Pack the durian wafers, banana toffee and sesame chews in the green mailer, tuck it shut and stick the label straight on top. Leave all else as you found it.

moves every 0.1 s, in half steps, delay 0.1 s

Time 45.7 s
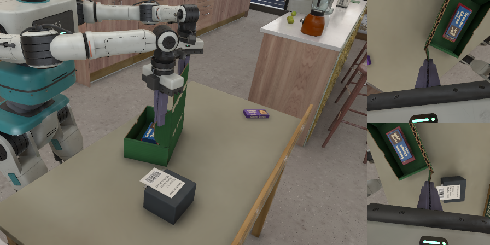C532 R494631454500600499571499430002e423569431 L511631530501600500407501464002e471582591

R490500515500538500500 L485500490500462500500e497492505
R491500517500538500500 L484500488498462501500
R491500517500538500500 L486500487498462501500
R491500517502538499500 L486500487499462498500
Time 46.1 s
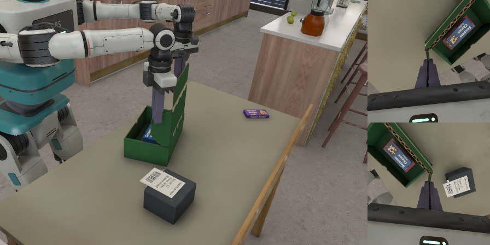C532 R492631457501600499545499411002e422568429 L507631528501600500423501436002e471579592

R492500517502538499500 L485500486499462498500
R494500516501538498500 L487500485498462499500
R495500518499538498500 L487502485498462499500
R495500518501538498500 L487502485497462497500
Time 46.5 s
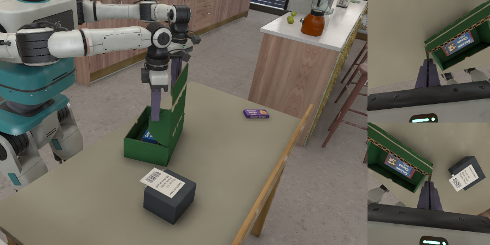C532 R490631461502600499518499402002e421567429 L504631525502600500444501417002e471580592

R495502518501538496500 L487502485496462495500
R493504519500538494500 L487504485496462493500
R491506519501536489500 L485506486495464491500
R487508519500534485500 L482508489494468485500
